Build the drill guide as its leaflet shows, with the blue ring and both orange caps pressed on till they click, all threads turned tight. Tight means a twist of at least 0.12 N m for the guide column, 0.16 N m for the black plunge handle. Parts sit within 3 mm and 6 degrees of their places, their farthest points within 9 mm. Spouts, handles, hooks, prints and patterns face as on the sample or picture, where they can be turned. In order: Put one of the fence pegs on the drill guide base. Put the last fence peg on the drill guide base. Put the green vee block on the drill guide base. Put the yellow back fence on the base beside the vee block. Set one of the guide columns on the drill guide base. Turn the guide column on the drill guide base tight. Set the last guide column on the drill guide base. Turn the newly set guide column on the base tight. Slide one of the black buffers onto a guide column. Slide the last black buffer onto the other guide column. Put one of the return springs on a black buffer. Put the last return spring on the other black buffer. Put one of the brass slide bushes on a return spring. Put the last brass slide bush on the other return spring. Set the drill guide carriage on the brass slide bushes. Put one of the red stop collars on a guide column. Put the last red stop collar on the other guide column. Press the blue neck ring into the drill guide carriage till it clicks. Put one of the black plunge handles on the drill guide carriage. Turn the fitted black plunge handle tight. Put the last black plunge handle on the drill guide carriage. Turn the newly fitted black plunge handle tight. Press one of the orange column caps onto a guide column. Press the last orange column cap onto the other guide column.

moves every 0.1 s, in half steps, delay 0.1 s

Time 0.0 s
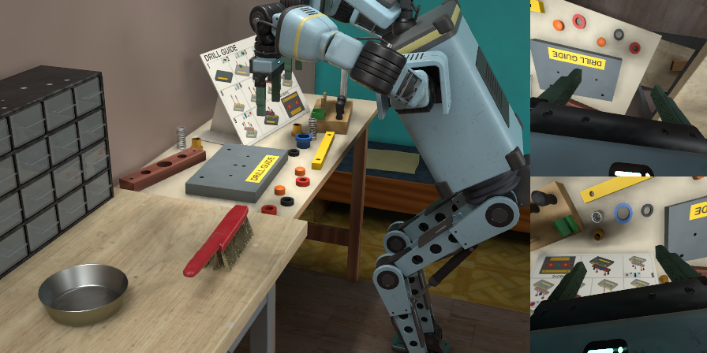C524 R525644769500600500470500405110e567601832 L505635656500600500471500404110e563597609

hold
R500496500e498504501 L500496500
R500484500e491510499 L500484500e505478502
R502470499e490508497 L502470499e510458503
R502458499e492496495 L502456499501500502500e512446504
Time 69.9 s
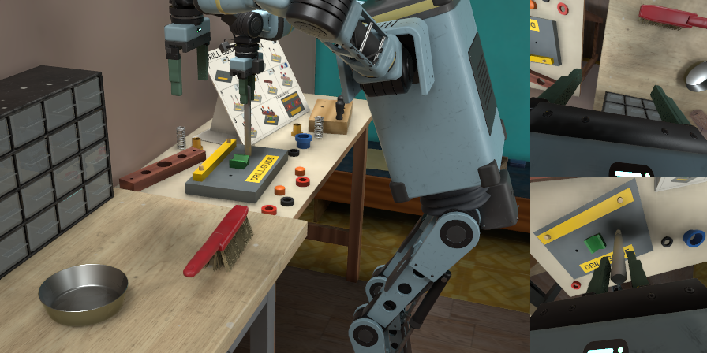C524 R491650717501600500527499596028e545595772 L465602588501600500466500406110e526552542

R500500500500396500500e500496500
R500500500500396500500
R500500500500410500500
R500500500500434500500
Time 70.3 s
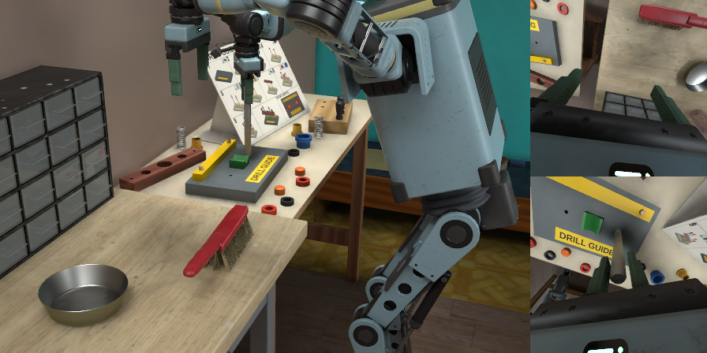C524 R491650717500600501461500592028e545595772 L465602588500600500466500406110e526552542

R500500500500460500500
hold
hold
hold
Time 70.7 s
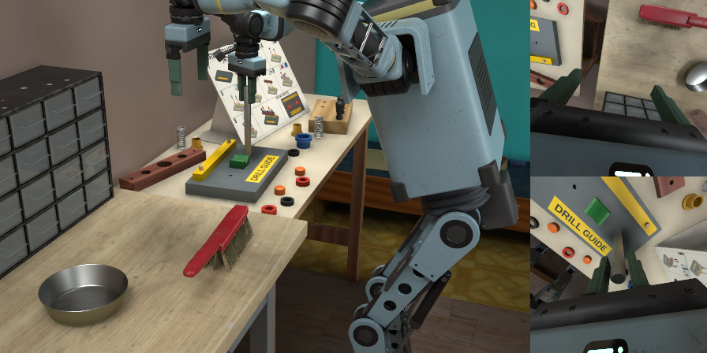C524 R491650717500600501433500574028e545596772 L465602588500600500466500406110e526552542

R500500500500500500472
hold
hold
hold
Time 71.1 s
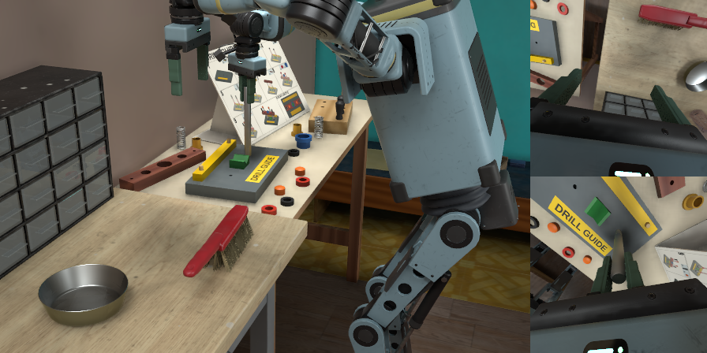C524 R491650717500600501433500574019e545596772 L465602588500600500466500406110e526552542

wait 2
R500500500500530500500
R500500500500564500500e500494500
R500500500500588500500
R500500500500600500500
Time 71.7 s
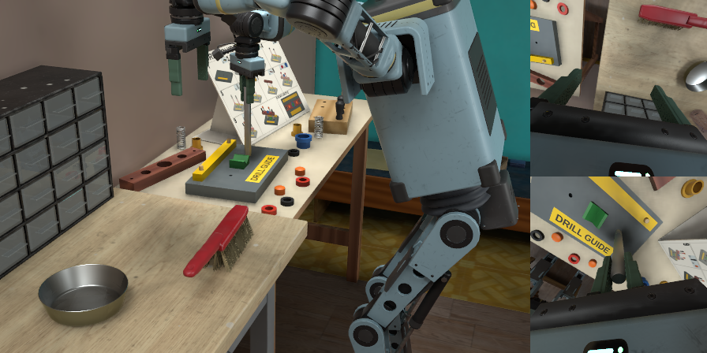C524 R491650717500600500451500587019e545595772 L465602588501600500466500406110e526552542

R500502500500604500500e500498500
R500502500500606500500
R500502500500608500500
R500502500500606500500
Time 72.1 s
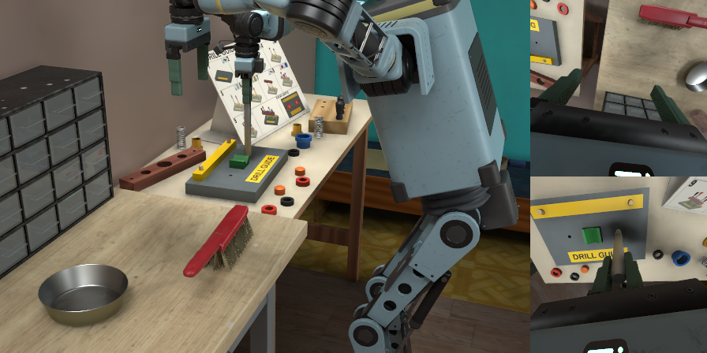C524 R491650717501600500535499594019e545595772 L465602588500600500466500406110e526552542

R500502500500606500500e500498500
R500504500500606500500
R500504500501606502500
R498504501501608502500e500498500
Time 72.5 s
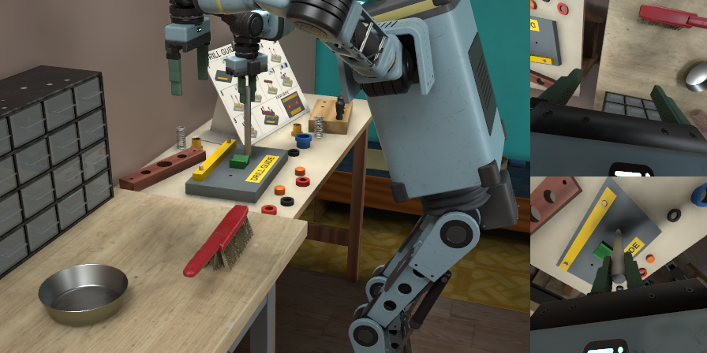C524 R491650717501600500586499551019e545595772 L465602588500600500466500406110e526552542

R498504501500606500500
R498504501500606500500
R500506500500606500500e500500500
R500506500500606500500
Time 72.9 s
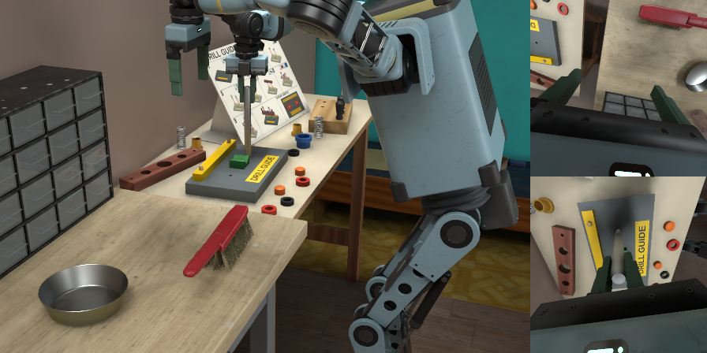C524 R491650717501600500594499465019e545595772 L465602588500600500466500406110e526552542

R498506501500608500500
R498506501500608500500
R498506501500606500500e497498499
R498506501500606500500
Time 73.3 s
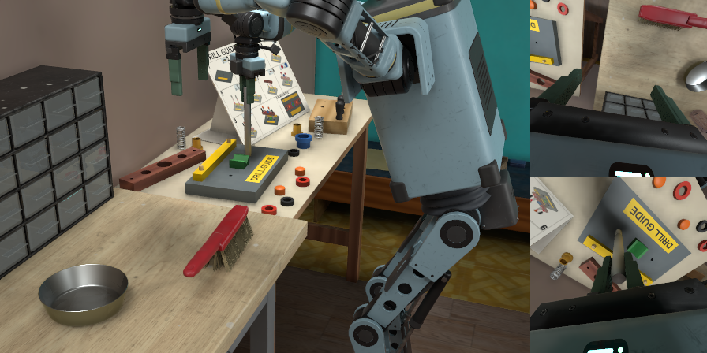C524 R491651717500600500549500413019e545596772 L465602588500600500466500406110e526552542

R498506501500608500500
R498506501500606500500e499500498
R498506501500606500500
R498506501500606500500
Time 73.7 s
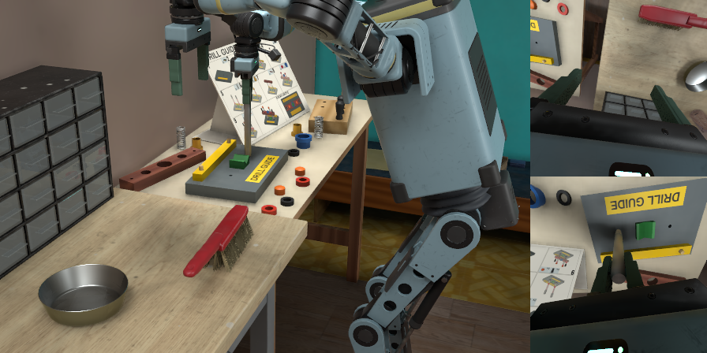C524 R491651717500600500473500404019e545595772 L465601588500600500466500406110e526552542

R498504501500606500500e500500500
R498504501500608500500
R498504501500608500500
R498504501500606500500e500498500
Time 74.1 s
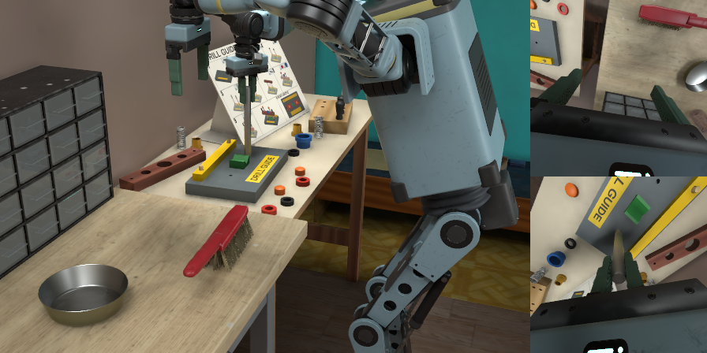C524 R491651717500600500412500452019e545595772 L465602588500600500466500406110e526552542

R498504501500606500500
R498504501500602500500
R498504501500580500500
R500504500500554500510
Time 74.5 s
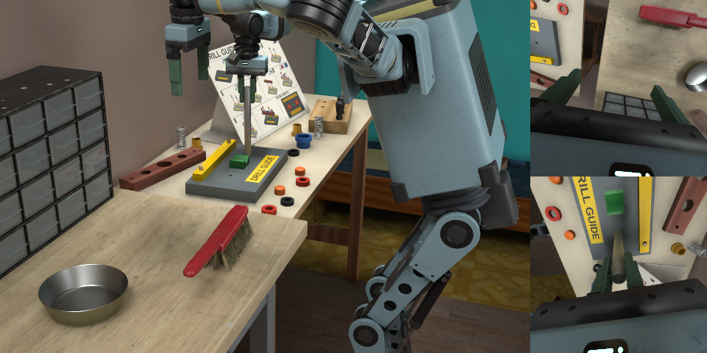C524 R491651717500600500406500534019e545595772 L465602588500600500466500406110e526552542

R500504500500528500509
hold
hold
hold
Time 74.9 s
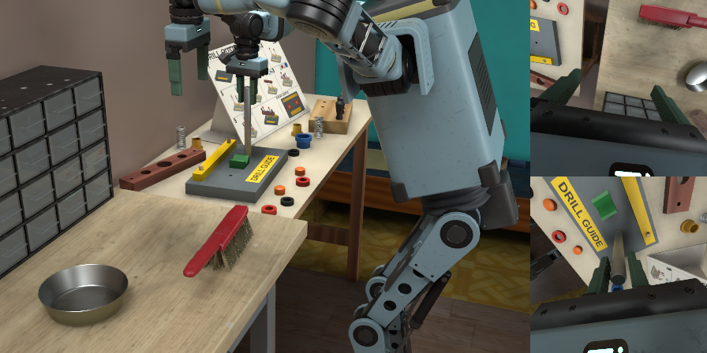C524 R491651717500600500414500551028e545595772 L465601588500600500466500406110e526552542

hold
R500500500500470500500e500492500
R500500500500436500500
R500500500500412500500
R500500500500400500500
